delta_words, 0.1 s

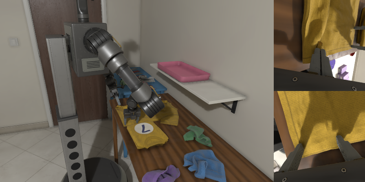R -35 682 1079, -8 95 30, 97 0 26, 75. L -139 652 1306, 39 74 -55, 7 -62 -78, 1. Base. Camera 699, 0 38 93, 100 -1 0

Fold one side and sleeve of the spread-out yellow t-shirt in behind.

R right 1 down 2 tipaway 0 L right 2 down 3 near 10 tipaway 1 close 1 B500500500
